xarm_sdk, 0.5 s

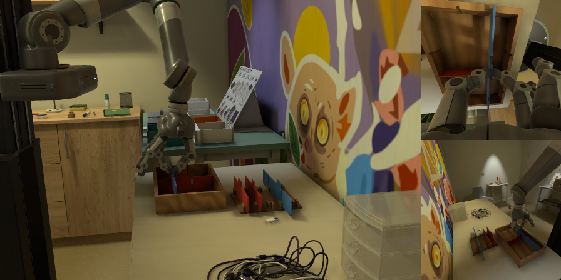R 420 -28 98, -12 0 -99, -98 -17 12, 0, tips 0 -11 175, 30 95 176, 0 9 177, -30 99 175. Camera 561 -1250 482, -2 97 -24, 100 2 -2
arm.set_servo_cartesian([420.2, -27.6, 97.9, 173.4, 1.2, -80.2])
arm.set_gripper_position(0)
arm.move_thumb(0.0, -10.7, 174.5)
arm.move_index(30.3, 94.7, 176.1)
arm.move_middle(0.0, 9.5, 177.1)
arm.move_ring(-30.3, 99.2, 174.9)

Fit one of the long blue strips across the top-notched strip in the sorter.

arm.set_servo_cartesian([420.3, -27.5, 85.8, 173.5, 1.2, -80.1])
arm.move_thumb(0.0, 12.6, 160.9)
arm.move_index(30.3, 94.4, 176.2)
arm.move_middle(0.0, -28.5, 153.2)
arm.move_ring(-30.3, 99.1, 175.0)
